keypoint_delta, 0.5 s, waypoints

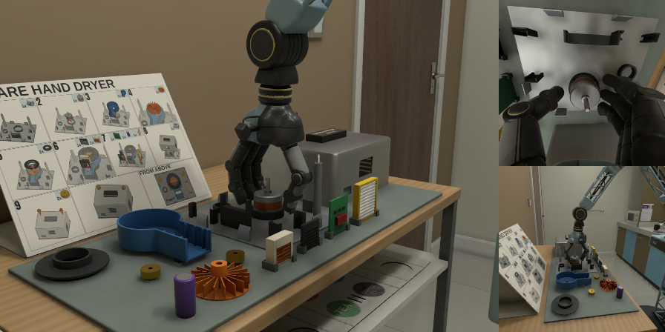R 37 286 946, -4 100 5, -76 -6 65, 66, tips 0 -45 176, 30 44 178, 0 44 178, -30 44 178. Camera 339, 0 24 97, 100 1 0

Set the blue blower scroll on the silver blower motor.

R486456482512501507488501490t500499500i500500500m500499500r500500500
